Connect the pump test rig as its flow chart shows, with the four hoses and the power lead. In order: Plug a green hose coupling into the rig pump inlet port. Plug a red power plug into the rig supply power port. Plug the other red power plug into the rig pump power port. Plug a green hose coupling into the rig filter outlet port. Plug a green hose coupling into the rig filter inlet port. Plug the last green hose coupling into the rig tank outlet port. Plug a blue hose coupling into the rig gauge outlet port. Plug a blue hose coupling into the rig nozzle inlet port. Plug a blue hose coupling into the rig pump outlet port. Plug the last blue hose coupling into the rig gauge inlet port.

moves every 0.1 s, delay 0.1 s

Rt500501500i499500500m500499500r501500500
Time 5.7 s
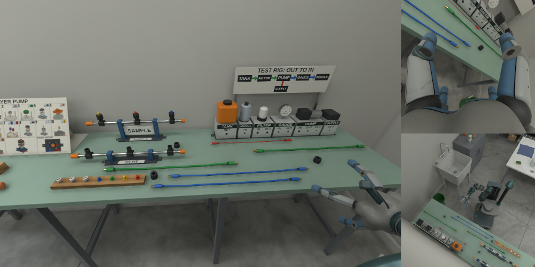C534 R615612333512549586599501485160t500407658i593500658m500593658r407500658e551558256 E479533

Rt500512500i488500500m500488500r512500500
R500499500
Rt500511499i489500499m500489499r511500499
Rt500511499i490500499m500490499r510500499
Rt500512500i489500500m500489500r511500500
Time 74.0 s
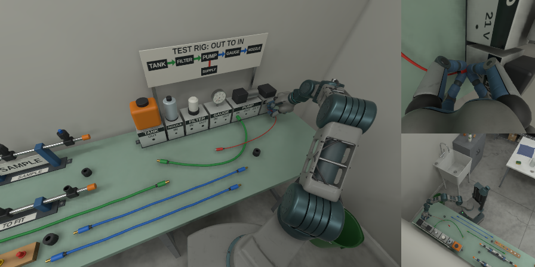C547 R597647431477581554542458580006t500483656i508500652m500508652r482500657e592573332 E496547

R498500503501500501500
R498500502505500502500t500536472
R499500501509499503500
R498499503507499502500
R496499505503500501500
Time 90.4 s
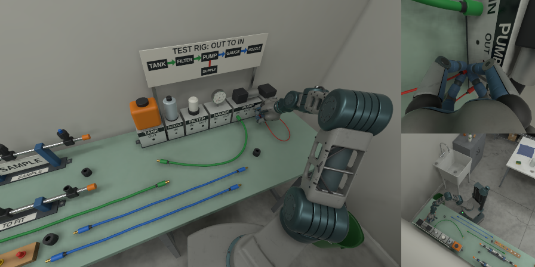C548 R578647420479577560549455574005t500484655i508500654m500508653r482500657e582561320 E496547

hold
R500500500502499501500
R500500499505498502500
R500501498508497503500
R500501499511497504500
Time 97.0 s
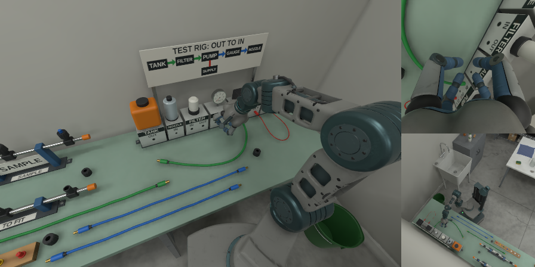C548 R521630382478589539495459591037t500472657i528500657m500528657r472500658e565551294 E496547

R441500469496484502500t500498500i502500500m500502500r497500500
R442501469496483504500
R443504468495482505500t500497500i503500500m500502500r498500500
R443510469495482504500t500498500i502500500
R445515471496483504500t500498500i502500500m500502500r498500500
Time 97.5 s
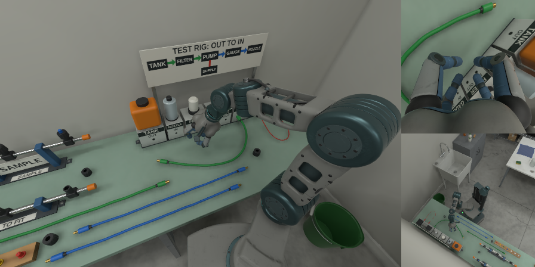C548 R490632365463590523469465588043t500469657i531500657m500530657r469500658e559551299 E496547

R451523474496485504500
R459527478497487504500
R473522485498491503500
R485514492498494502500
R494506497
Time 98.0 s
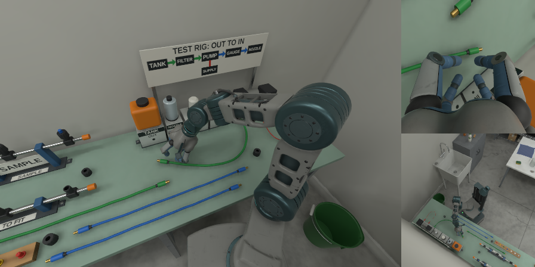C548 R471643354456589510453468582045t500468657i532500657m500532657r468500658e548551307 E496547

hold
hold
hold
R500500500
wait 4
R501500500
hold
hold
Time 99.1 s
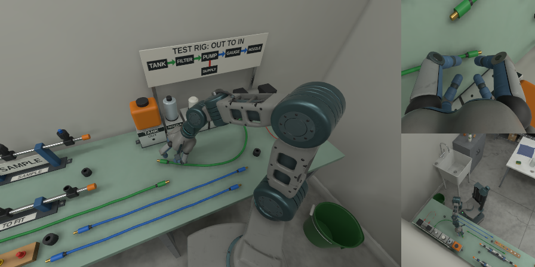C548 R471644354455589509453468582045t500468657i532500657m500532657r468500658e548552308 E496547

hold
R496502499501500503500
R491504498502499508500
R487507497502499512500
R484509497503499515500
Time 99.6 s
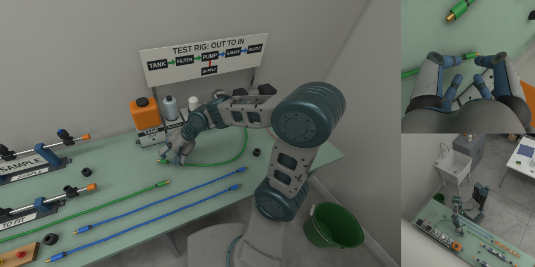C548 R467645354446584511456461581045t500468657i532500657m500532657r468500658e548552308 E496547

R484510497503499514500
R487511498502499510500
R490512499
R492512500500500502500e493506508
R495510500
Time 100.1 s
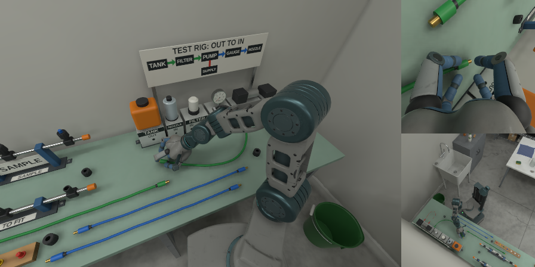C548 R460651353435575512461453579045t500468657i532500657m500532657r468500658e544554313 E496547

R498507500t500505500i495500500m500495500r505500500
R499504500
R501503500t500510500i490500500m500490500r510500500
R503503500t500512500i488500500m500488500r512500500
R502503500t500502499i497500499m500497499r503500499
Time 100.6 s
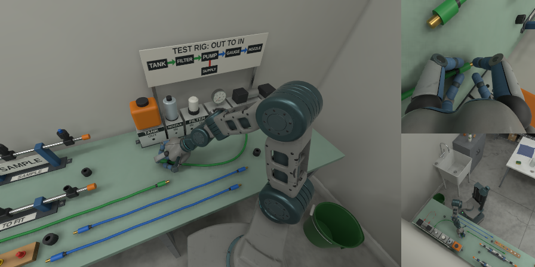C548 R460653353434574513461452579024t500477659i521500658m500521658r477500658e543555314 E496547

R501502499t500502497i496500497m500496497r505500496
Rt500505496i494500495m500494495r510500494
Rt500508496i490500494m500490494r513500493
hold
Rr512500495
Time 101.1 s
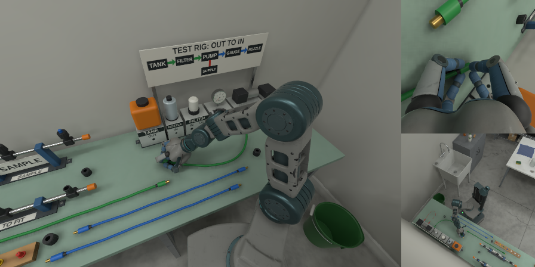C548 R460654353434574512461453579017t500477656i513500652m500513652r478500656e543555314 E496547

Rt500504499i503500502m500503502r507500498
Rt500501500i507500504m500507504r503500499
hold
Rt500503498i503500501m500503501r506500497
Rt500504498i499500499m500499499r507500497
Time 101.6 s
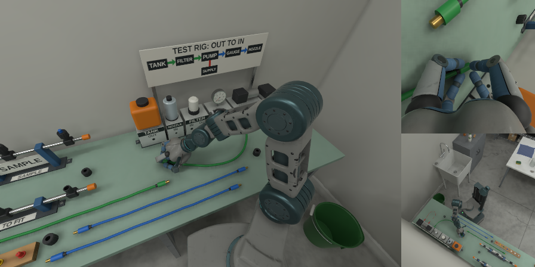C548 R460653353434574512461453579023t500476656i518500655m500518655r477500657e543555314 E496547

R501500500t500506497i495500497m500495497r511500495
R501494500t500508497i492500496m500492496r513500494
R502486501500501500500t500507497i495500498m500495498r512500495
R507474504500505497500t500504499i503500502m500503502r506500498
R513465507499510494500
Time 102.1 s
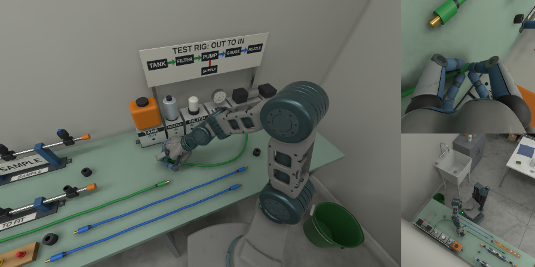C548 R463646354437576515464454581018t500477656i514500653m500514653r477500656e547553310 E496547

R521460511498517490500i503500501m500503501r507500497
R528460516498524487500t500506497i498500499m500498499r510500495
R534465519498527486500t500508497i495500498m500495498r512499495
R538472521498527486500t500509496i494500497m500494497r514499494
R545483524499527491500t500510495i494500496m500494496r516499492
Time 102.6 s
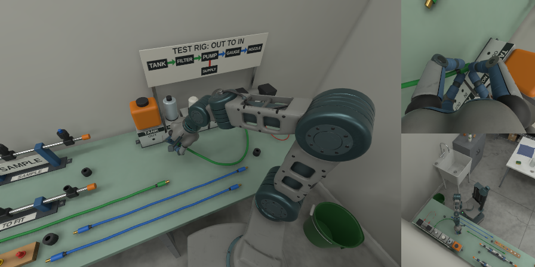C548 R480629364466588533493462592015t500477656i512500652m500512652r478500656e556551299 E496547

R551494527501528497500t500511495i493500496m500493496r518499491
R555505528504528503500
R552513528507526508500r517499491
R543518527507523510500r517499491
R533522525506519509500
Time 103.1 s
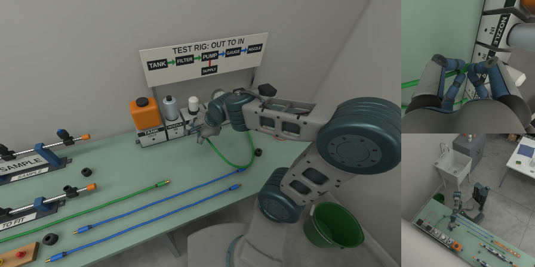C548 R505633377476583551535458584013t500478656i510500651m500510651r478500656e563551294 E496547

R516523524504511505500
R503521523
R496515517
R496509510500500500500
R498504505t500508496i498500499m500498499r514499493
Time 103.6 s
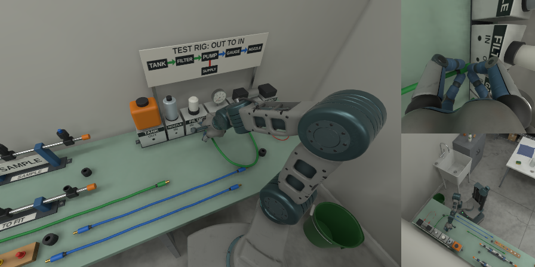C548 R508642387478580556545457578013t500478656i510500651m500510651r478500656e557551301 E496547

Rt500504499i504500502m500504502r508499497
Rt500502499i506500503m500506503r506499498
Rt500503499r506499498
Rr506499497
Rr507499497
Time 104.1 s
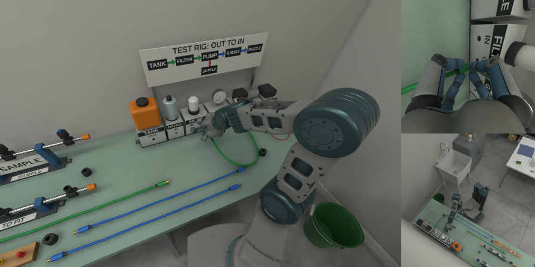C548 R508642388478580556545457578020t500476656i516500654m500516654r477500656e557551302 E496547

hold
hold
R499502503r506499497
R498504506500501500500r506499497
R497507509501502500500r506499497
R496507510501503500500r507499497
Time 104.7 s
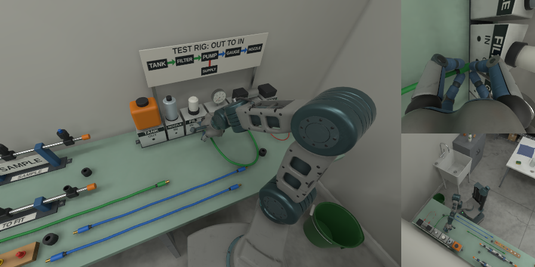C548 R507643389479580557546457578021t500476656i516500654m500516654r477500656e554551304 E496547

R496505509r507499497
R496502508r506499498
R498501506r506498498
R499500504r507498497
Rr507498497
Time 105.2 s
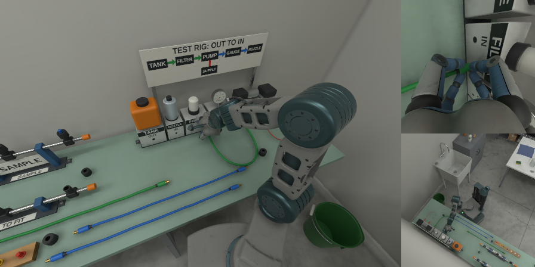C548 R506646394480579558548457576021t500476656i516500654m500516654r477500656e551552308 E496547

Rr507498497
Rr506498497
Rr506498497
Rr506498497
Rr506498498
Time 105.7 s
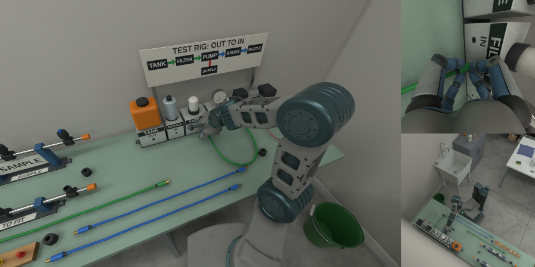C548 R506645394480579558548457576021t500476656i516500654m500516654r477500656e551552308 E496547

Rr506498498
Rr506498498
Rt500507497i497500498m500497498r510498495
R500500499503500502500t500513494i487500493m500487493r520498490
R500500499506500503500t500518491i481500488m500481488r526498485
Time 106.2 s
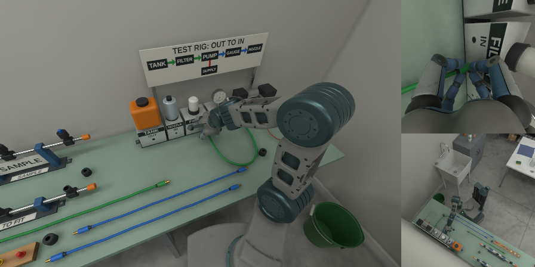C548 R506645394480579558548456576019t500477656i515500653m500515653r478500656e551552308 E496547

R500499501i485500490m500485490r526498485
R499499503t500518491i487500492m500487492r526498485
R498500506r526498485
R497500507501500500500t500522488i482500488m500482488r532498480
R496499509t500525485i477500483m500477483r537498475
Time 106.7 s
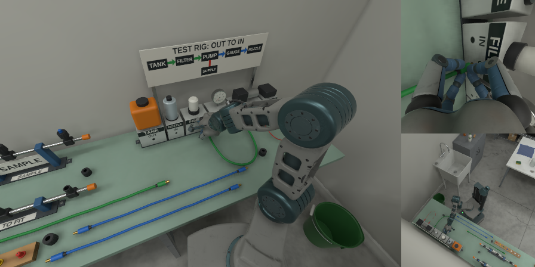C547 R505646395478576561549454574012t500478656i509500650m500509650r479500656e551552309 E496547

R496499509t500529482i472500478m500472478r541498469
R496498511t500532479i469500473m500469473r545498463
R495499512t500535476i465500467m500465467r549499457
R495498513t500536474i464500464m500464464r550500453
R496498510
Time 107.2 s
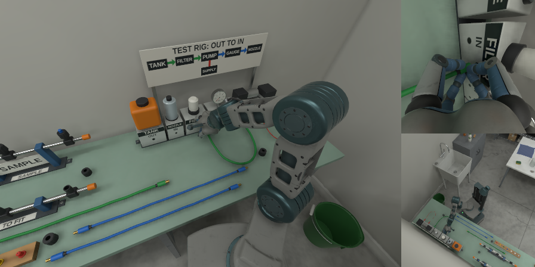C547 R504646397479576561549454575010t500479655i508500650m500508650r480500655e549552311 E496547

hold
R496498510
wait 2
R497499507t500534476i466500468m500466468r548500457
R499499505t500530481i471500475m500471475r544500465
R500499502t500525485i477500482m500477482r538500473
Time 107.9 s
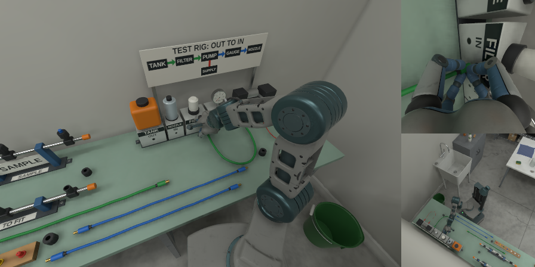C547 R504646397478576561549454574010t500479655i508500650m500508650r480500655e550552310 E496547

R500500501t500521489i483500488m500483488r532500480
R500500501t500515493i490500494m500490494r524500487
R500500500t500510496i497500498m500497498r517500492
Rt500505499i505500503m500505503r508500497
R501501499t500503499i507500503m500507503r506500498
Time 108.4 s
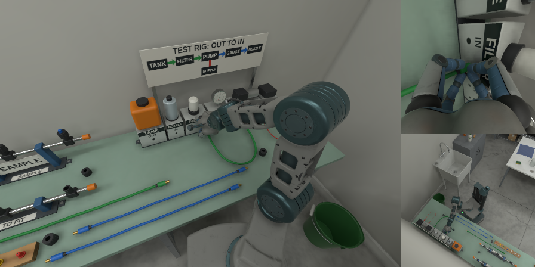C548 R504645397478575562549453574014t500478656i511500651m500511652r478500656e550552309 E496547

R501501498t500503499i507500503m500507503r505500498
R502500496t500502499i504500502m500504502r503500499
R503497493t500501500i500500501m500499500r501500500
R505493489t500499500i499500500m500498499r499500500
R505485484
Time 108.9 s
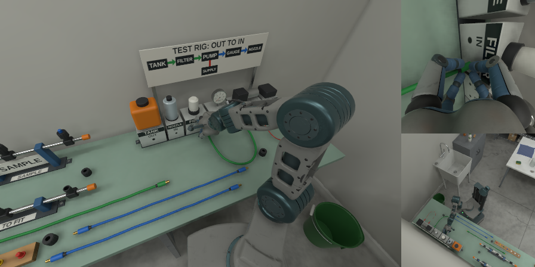C548 R506644394478575562549453574019t500477657i515500654m500515653r478500657e552551306 E496547

R503479481499501500500t500498500i504500500m500504500r498500500
R496476475496506502500i508500502m500508502r497500500
R486477469492511504500t500497500i510500503m500511503r496500500
R474481463489517506500t500498500i509500503m500509503
R466485458486521507500t500497501i507500503m500507503r497500501
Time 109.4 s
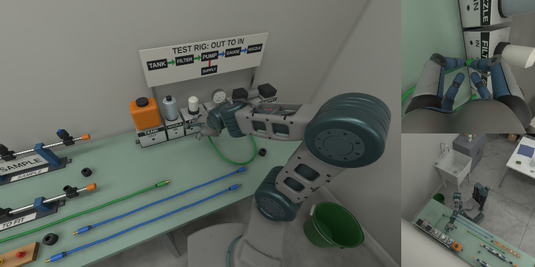C548 R501633379482580558562464569031t500473657i523500656m500524655r474500657e559551297 E496547

R463490456484523508500
R462494456484524508500t500498501i504500501m500503501r498500501
R462498456485525507500t500499500m500502500
R461500455487525506500t500498500i503500500m500503500r498500500
R461500455491526501500
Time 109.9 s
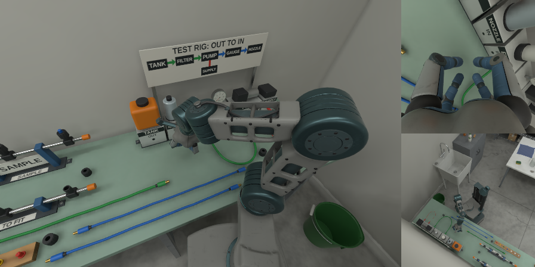C548 R482630355492591540590490541039t500471657i529500658m500529657r471500658e548551302 E496547

R462500456494527496500m500502500r498500500
R462502458497528493500t500499500i501500500
R464505459498528491500t500499500i502500500m500502500r498500500
R465512460499528490500t500499500i501500500e418512489
R466519461499528490500t500498500i501500500e420520487
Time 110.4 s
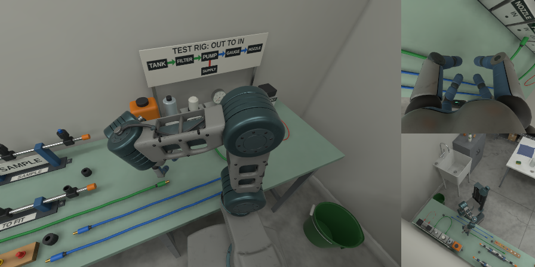C548 R463632333521593531598480493043t500469658i531500658m500531657r469500658e511553301 E496547

R470525465499526491500t500499500i501500500
R474526471499523492500
R482521480499517495500
R490513489499510497500
R497505496499504499500
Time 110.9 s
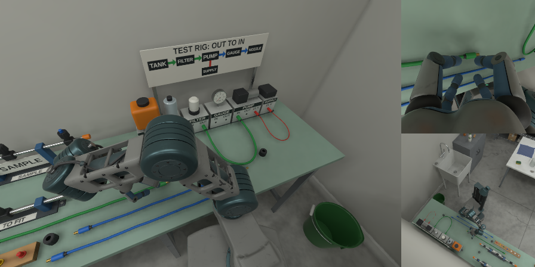C548 R452644319542589518585468459045t500468658i532500658m500532657r468500658e483563296 E496547

R498501499
hold
hold
R500500500
hold
hold
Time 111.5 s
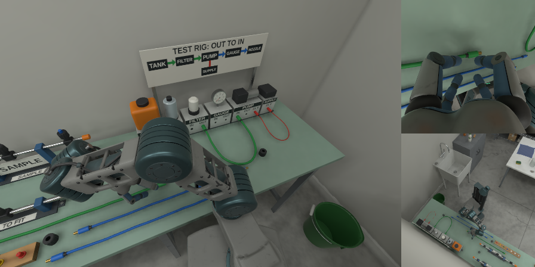C548 R452644319542589517585468459045t500468658i532500658m500532657r468500658e483564297 E496547

R503502504502501497500
R506504507503501493500
R508507510505501488500
R511508512506501485500
R512510511505501487500e468506490
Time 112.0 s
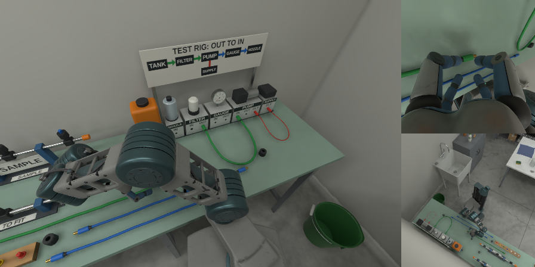C548 R456646323555581522579458455045t500468658i532500658m500532657r468500658e471566293 E496547

R511511509504501490500e480504493
R510512506
R507512504
R506510503
R503507501500500500500t500505500i494500500m500495500r506500500
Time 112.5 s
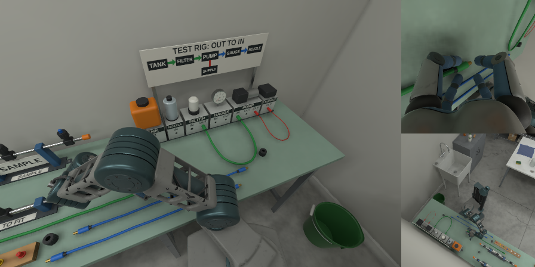C548 R460652326562574524574453452045t500468658i532500658m500532657r468500658e468567294 E496547

R500505499
R499503500t500510500i489500500m500490500r510500500
R498502500t500512500i488500500m500488500r511500500
R498502499t500503500i497500499m500497500r501500499
Rt500502497i497500496m500498497r505500496
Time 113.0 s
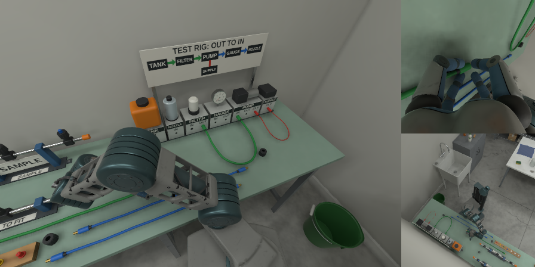C548 R460653326563574524574453452024t500477659i520500658m500520657r477500658e467568294 E496547

R499502500t500505495i493500494m500494495r511500493
Rt500507495i489500494m500490494r514500493
Ri492500496m500492496
Rt500504499i500500501m500501500r508500497
Rt500501500i507500503m500507503r504500499
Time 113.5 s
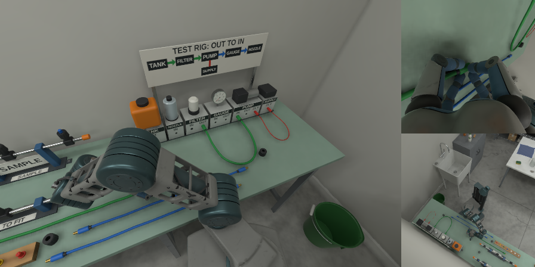C548 R460654326563574524574453452018t500477656i512500652m500514652r477500656e467568294 E496547

hold
Rt500503499i503500501m500503501r506500498
R500499500t500505498i497500499m500497499r509500496
R500494501t500508496i492500496m500491496r514500493
R501488503500499500500t500507497i494500497m500494497r513500494
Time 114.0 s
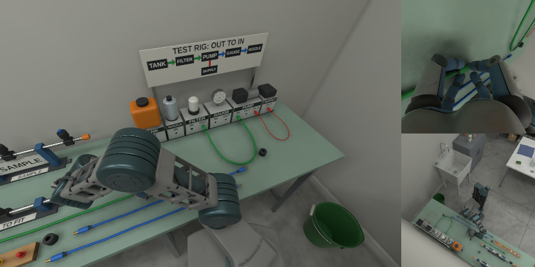C548 R460653326563574524574453452020t500477656i514500653m500516653r477500656e467567294 E496547

R504483510500495502500t500503499i502500501m500502501r507500497
R508481519499489503500
R513484531497482506500
R516489539496476508500
R519492542496474508500t500505498i499500500m500499500r508500497
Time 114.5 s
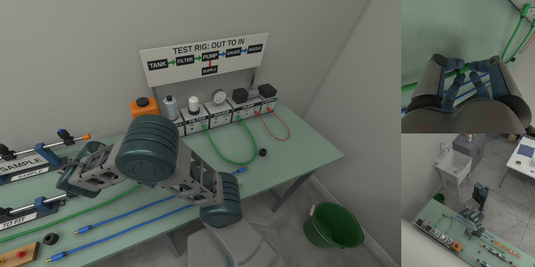C548 R464645339549580535587458475022t500476657i516500654m500517654r477500656e484559298 E496547

R521493541496474509500t500507497i497500498m500497498r510500496
R524494539496473509500t500508497i495500498m500495498r512500495
R531495537495473509500t500509496i494500497m500494497r514500494
R536495533495473509500t500510496i494500497m500494497r516500493
R541496530496473509500t500511494i494500496m500493496r518500491
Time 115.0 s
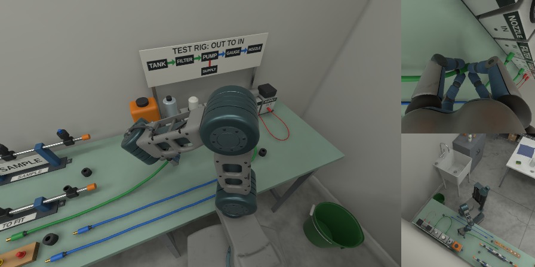C548 R478642360515588544593472523016t500477656i511500651m500512651r478500656e521551304 E496547

R545496528498474508500t500511495
R547496527500475505500m500495497
R548496527504475500500i496500498
R546495526508475497500
R531493518511475495500e534500490
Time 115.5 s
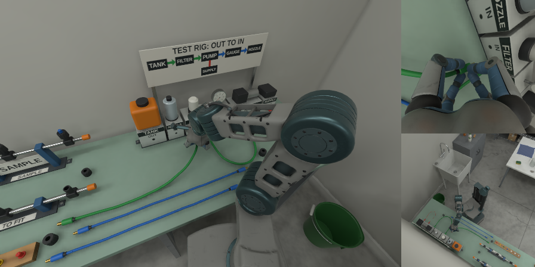C548 R503640375488586550570472566015t500477656i510500651m500511651r478500656e553551297 E496547

R511491509512476494500e526499496
R489493503510479494500e510499502
R476497501508484496500e496499507
R476506507505491498500t500509496i499500499m500499499r514499493
R485512513t500504498i505500502m500505502r508499496
